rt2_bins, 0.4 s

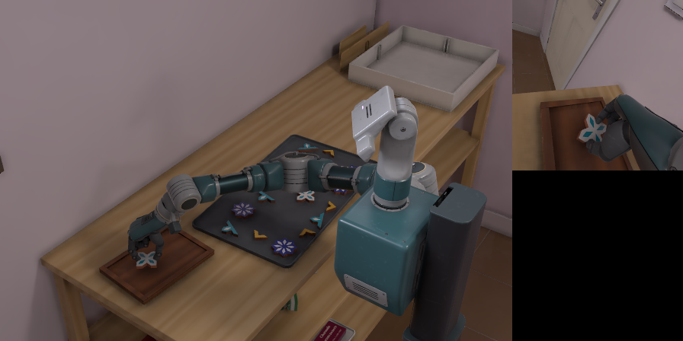R 612 201 894, 2 2 -100, 77 64 2, 19, tips 14 22 124, 15 66 125, 6 45 63, -10 43 56, -22 42 51. Base. Camera -396 1088 2091, 48 -66 -58, -81 -59 0

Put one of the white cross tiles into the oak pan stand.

0 132 126 117 130 132 124 245 128 128 128 128 128 128 128 128 128 128 128 128 128 128 128 128 128 128
